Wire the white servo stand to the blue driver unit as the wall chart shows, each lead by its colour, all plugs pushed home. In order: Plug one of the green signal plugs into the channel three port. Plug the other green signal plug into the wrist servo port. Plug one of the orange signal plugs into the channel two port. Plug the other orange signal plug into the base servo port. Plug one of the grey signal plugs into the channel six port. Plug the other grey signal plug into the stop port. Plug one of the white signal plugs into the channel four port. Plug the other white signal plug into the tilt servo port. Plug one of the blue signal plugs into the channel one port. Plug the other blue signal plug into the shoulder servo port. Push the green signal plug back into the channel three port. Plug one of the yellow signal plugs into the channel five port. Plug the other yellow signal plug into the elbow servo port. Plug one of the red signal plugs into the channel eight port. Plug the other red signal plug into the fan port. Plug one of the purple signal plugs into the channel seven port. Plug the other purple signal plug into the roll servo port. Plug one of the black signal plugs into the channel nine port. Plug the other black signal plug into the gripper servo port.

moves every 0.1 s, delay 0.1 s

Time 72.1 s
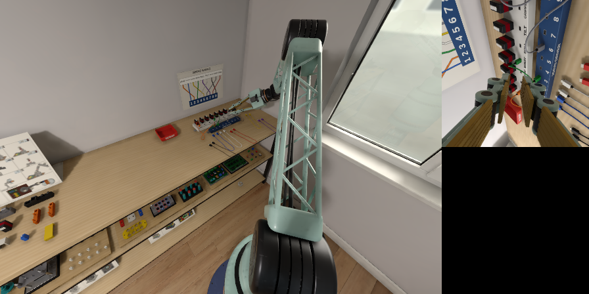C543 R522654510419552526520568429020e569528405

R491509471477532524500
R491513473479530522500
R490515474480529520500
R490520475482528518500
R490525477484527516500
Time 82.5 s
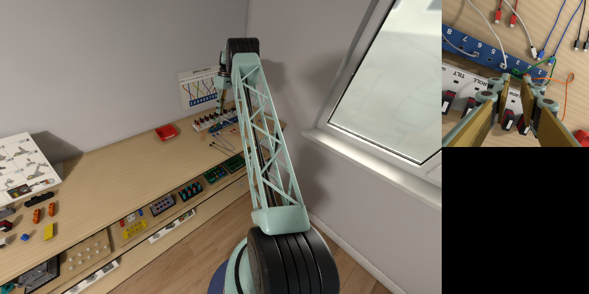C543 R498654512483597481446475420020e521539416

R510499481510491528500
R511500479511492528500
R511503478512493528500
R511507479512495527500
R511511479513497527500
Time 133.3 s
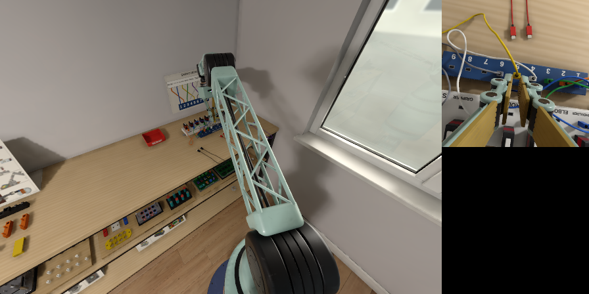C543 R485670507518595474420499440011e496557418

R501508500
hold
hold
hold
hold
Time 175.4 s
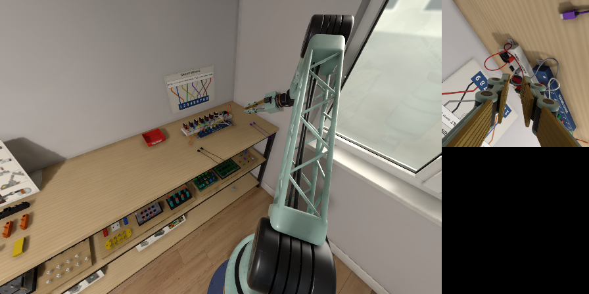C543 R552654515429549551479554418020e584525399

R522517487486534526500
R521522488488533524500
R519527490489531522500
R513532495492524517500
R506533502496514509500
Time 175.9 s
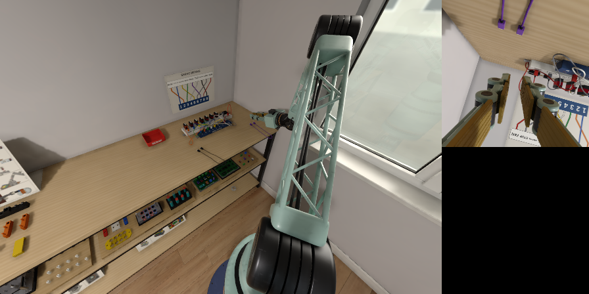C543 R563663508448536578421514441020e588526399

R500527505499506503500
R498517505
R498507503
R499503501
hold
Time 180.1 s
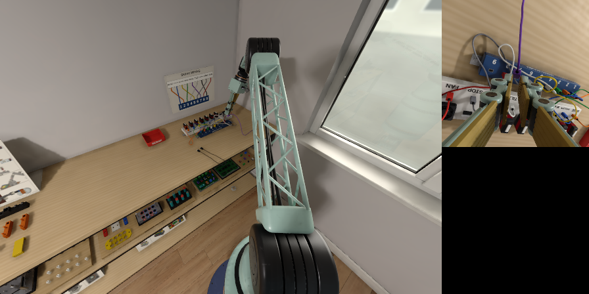C543 R513659515466593484443466425011e538542417

R473512501494507471500
R477513500496508475500
R480516501497507477500
R485524500497506482500
R490529498498504488500
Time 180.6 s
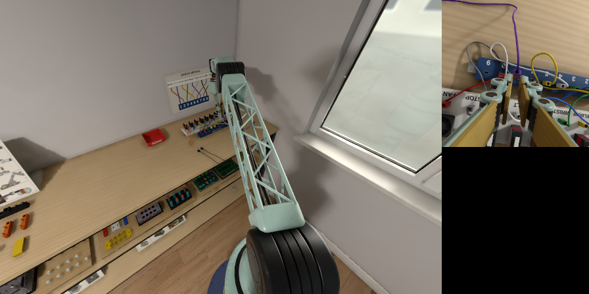C543 R499665517513596474421494439011e509564423

R495525498499502494500
R498517499
hold
hold
hold
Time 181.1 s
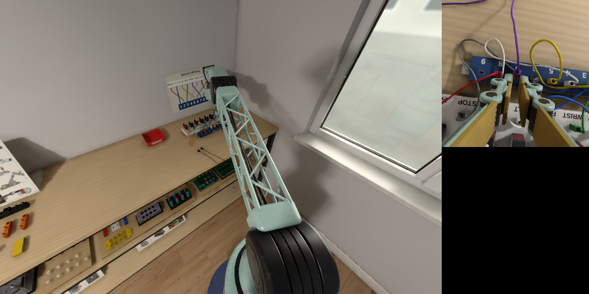C543 R497674516520594472419500441011e502578425

hold
hold
R500501500
hold
hold
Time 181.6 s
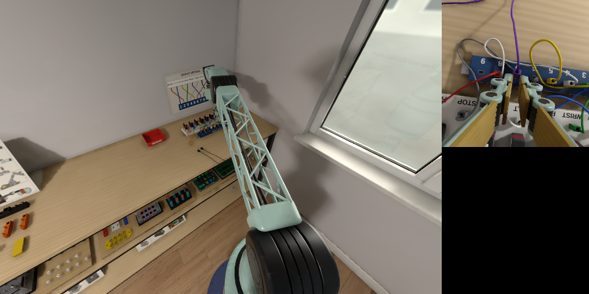C543 R497674516520594473419500441011e502578425

hold
R501502499
R502504498
R501504498
R500503500
R499502501
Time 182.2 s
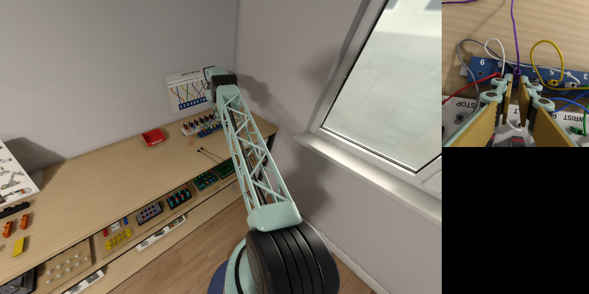C543 R498675515520594472419500441011e503577424

R499503501
R500503500
R500503500
hold
hold
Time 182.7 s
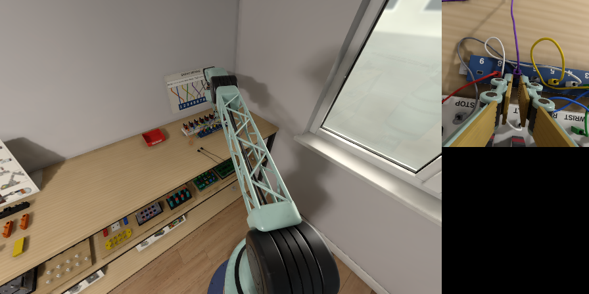C543 R498676516520594473419500441011e503578425

R500502500
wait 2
R500502501
R499503502
hold
R499503502
R499503503
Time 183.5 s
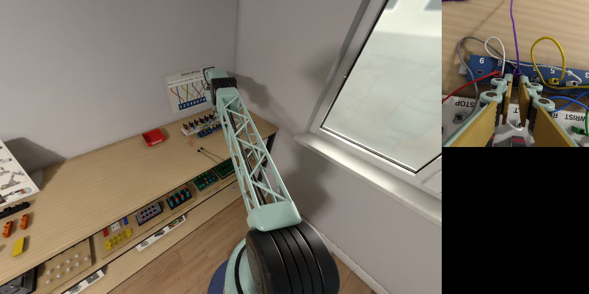C543 R497677516520594472419500441011e502580425

R498503503
R498504502
R498504502
hold
hold
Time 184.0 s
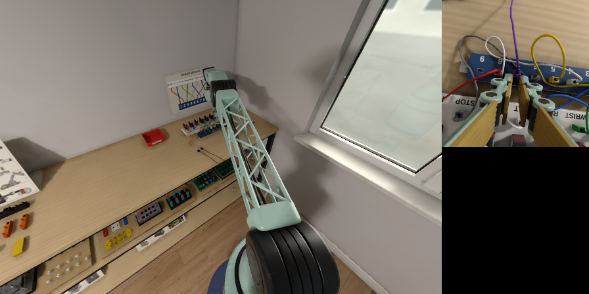C543 R497677517520594472419500441011e502583425

hold
R500505501
R500507501
R500509501
R499509501
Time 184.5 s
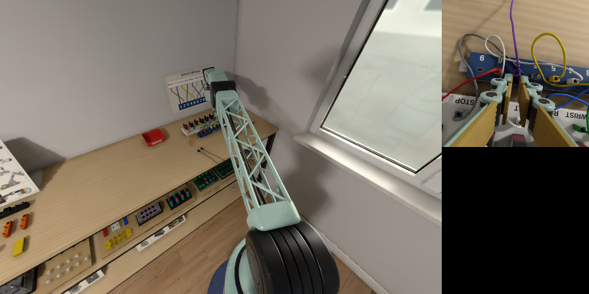C543 R497677517520594472419500441011e502584426

R499508501
hold
hold
R500503501
R500501501501500501510
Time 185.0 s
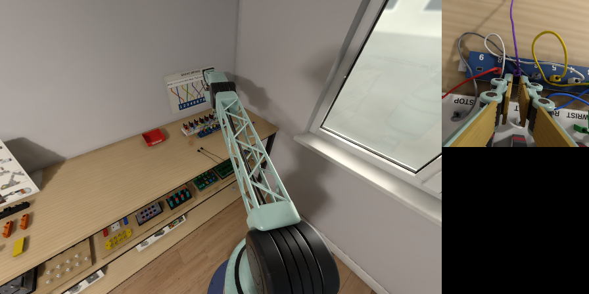C543 R497678517521594472419500441011e502585426

R500501501501500501509
hold
hold
R500498500
R499492501
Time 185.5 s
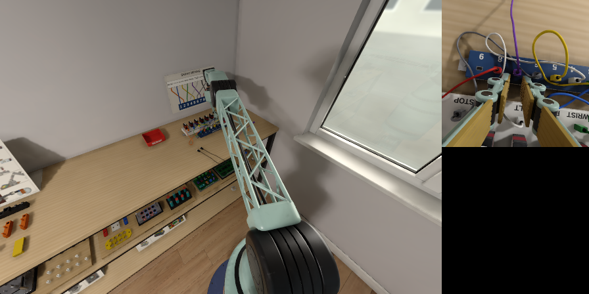C543 R497678517520594473419500441020e502583425

R498483503
R497466505501498500500
R497455506502495499500
R500460504504492498500
R503475503505489497500
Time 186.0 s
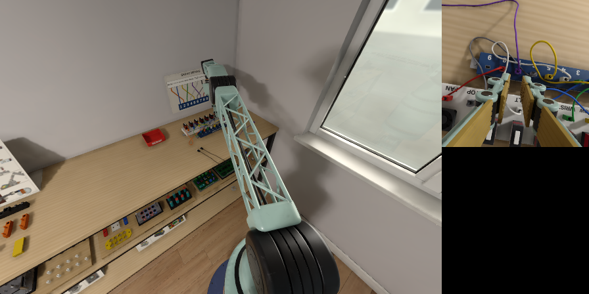C543 R496663519521595476422502437020e501578424

R506483502505487497500
R507486502506483496500
R510489501508479495500
R512491500508473493500
R517492500507467491500
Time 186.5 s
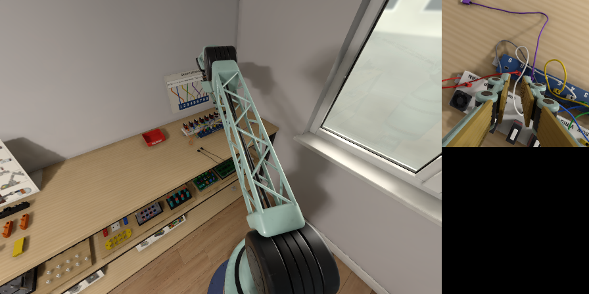C543 R499656520532594491442512420020e498549416

R520494499505462488500
R523495498502457485500
R523497498498453483500
R523497497494453481500
R523498497491455480500
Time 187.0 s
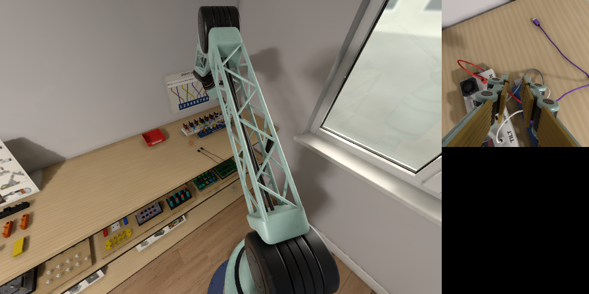C543 R512653520547584528523519405020e497521401

R522499498488456478500
R522500498486457477500
R522500497484459476500
R523501497482461475500
R523501498480462474500
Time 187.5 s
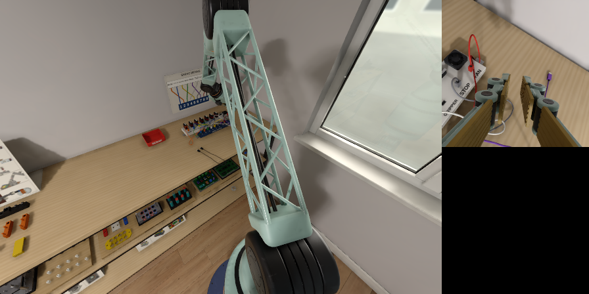C543 R524653518549573548585474454020e502510395

R522501498479463473500
R522502498479464473500
R522504498478466472500
R522504498478468471500
R521505498478469470500
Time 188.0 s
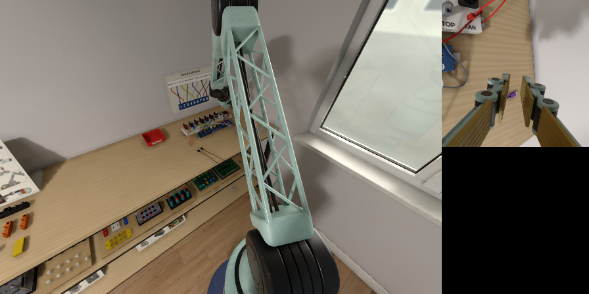C543 R536654517550569553564430531020e508508395

R522506498478470468500
R523508498478470467500
R523510498479471465500
R524510497480472464500
R523514498480473462500
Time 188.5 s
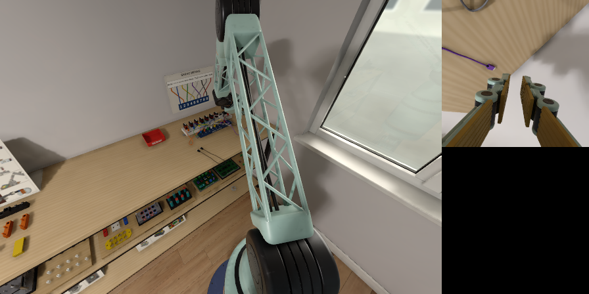C543 R548658516558559557488438577020e511512399

R523516499482474461500
R523520500484476462500
R522523501487480465500
R518529503492486475500
R513529505497492485500
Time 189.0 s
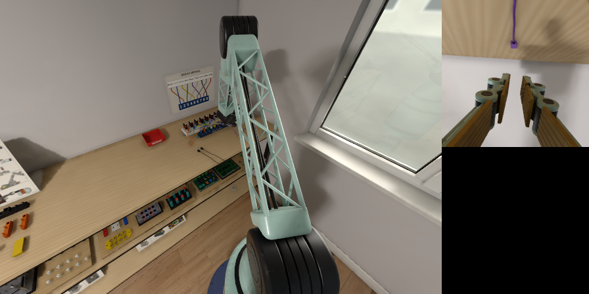C543 R560668516563539568429493570020e513526408

R508522504
R503513503
R501505501
hold
R500501500500500500500
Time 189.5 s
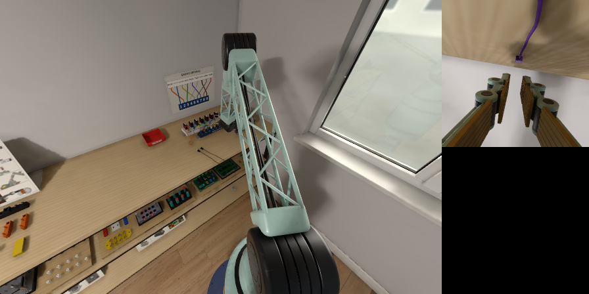C543 R563677517563534570426500567020e515538414

R500500500
R501501501
R504505504500501500500
R505510507
R505515507500501500500
R504515505
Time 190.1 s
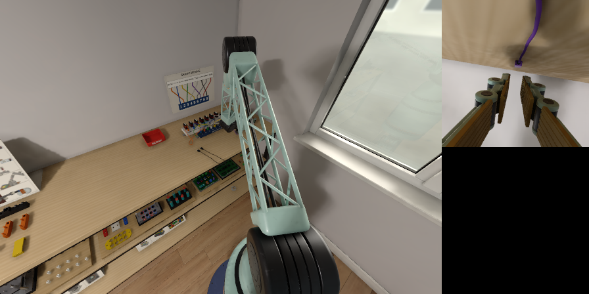C543 R564679519563534569426500567020e516541415

R502512503
R501507501500500500500
R500502500
hold
R500500500500500500480
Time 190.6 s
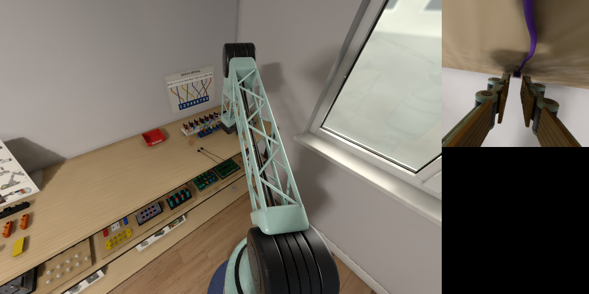C543 R566684521564534569427500568020e516546418

hold
hold
hold
hold
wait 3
R500493500
